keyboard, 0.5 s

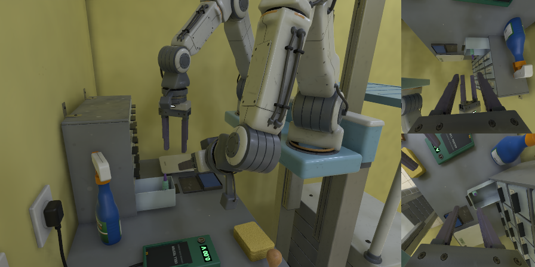R -72 256 659, -2 100 7, -96 -4 27, 43. L -17 250 531, -39 48 79, -90 0 -44, 44. Camera 461, 0 31 95, 100 -1 0

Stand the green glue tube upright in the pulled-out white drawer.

-
